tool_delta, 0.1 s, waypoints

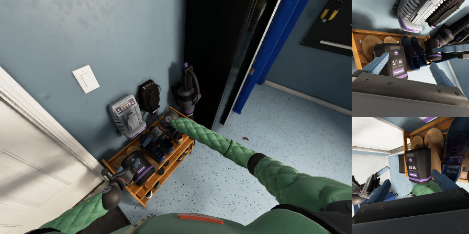R -158 745 444, -63 70 -33, 34 64 69, 110. L -260 759 304, 5 51 86, 86 -46 22, 110. Camera 1085, 0 75 66, 100 0 0

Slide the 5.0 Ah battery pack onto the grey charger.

R477499555499477523500 L464467498499475479500
